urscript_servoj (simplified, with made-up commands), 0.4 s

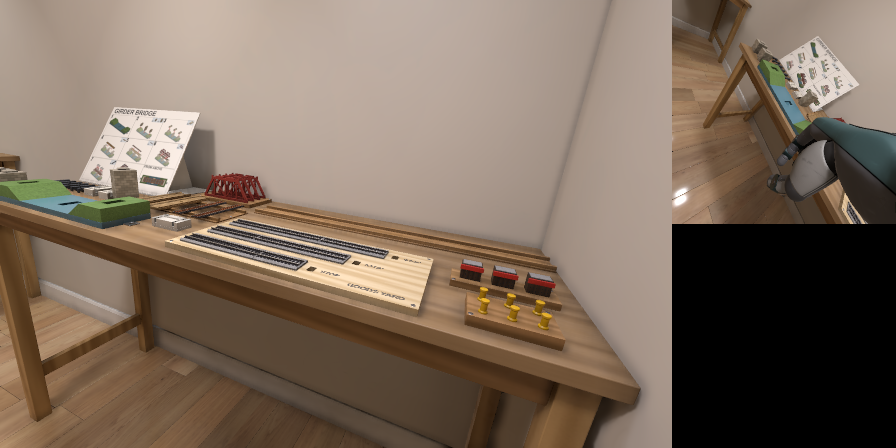R joints -5 19 140 -17 -5, 478 46 107, 2 -5 -100, 99 15 1, 7, tips 15 31 124, 16 63 125, 6 43 74. Torso joints 643. Base. Camera 133 -592 226, 96 8 -27, 11 -99 8
servoj([-0.0808, 0.3353, 2.4512, -0.3027, -0.0925])
rq_move(236)
set_thumb([0.015, 0.031, 0.124])
set_index([0.016, 0.063, 0.125])
set_middle([0.006, 0.043, 0.074])
set_torso([0.643])
set_base([0.000, 0.000, 0.0000])

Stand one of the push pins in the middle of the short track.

servoj([-0.0803, 0.3370, 2.4496, -0.3027, -0.0931])
rq_move(235)
set_base([-0.051, 0.005, -0.2231])
